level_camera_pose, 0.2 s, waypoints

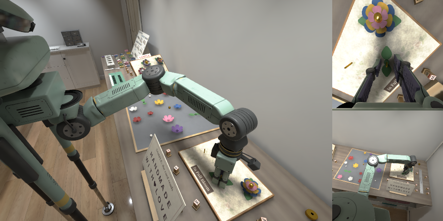R 173 510 299, 0 100 0, -54 0 -84, 32. Base. Camera 1406, -2 58 81, 100 4 0
R543627325500600500446500416032 B500500500

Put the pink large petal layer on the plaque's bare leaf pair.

R543626325
